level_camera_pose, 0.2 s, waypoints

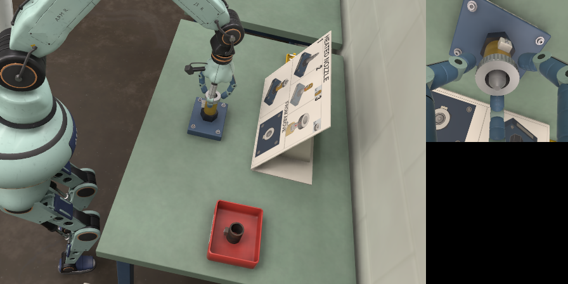R 137 901 899, -1 100 -1, 24 1 97, 52, tips 0 -34 147, 29 17 147, -29 17 146. Base. Camera 1018, 12 78 62, 99 -15 0
R534725475499600499524501597052t500500500i500500500m500500500 B500500500

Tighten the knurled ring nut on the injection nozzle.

R534725475499600500473500596052m501499500
